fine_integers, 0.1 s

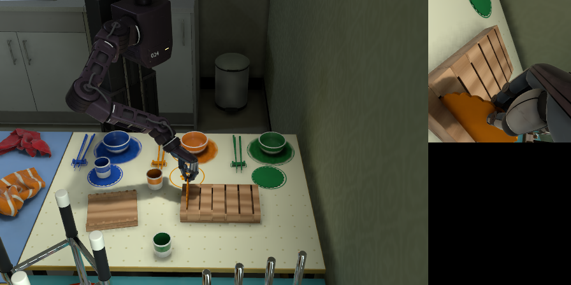R 493 -256 113, 30 -36 -88, 77 64 0, 0, tips 13 35 104, 20 44 105, 6 44 104, -8 34 53, -18 33 48. Base. Camera 1325 -1107 1177, -51 61 -61, 76 65 1
49306,-25643,11338,11438,24270,-2858,0,1274,3501,10396,1981,4401,10548,558,4447,10446,-819,3374,5343,-1770,3271,4843,0,0,0

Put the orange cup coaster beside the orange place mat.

49319,-25603,12179,11436,24270,-2859,0,1975,7329,7540,1424,2131,9276,358,2498,9141,-819,3374,5143,-1666,3271,4715,4,8,0
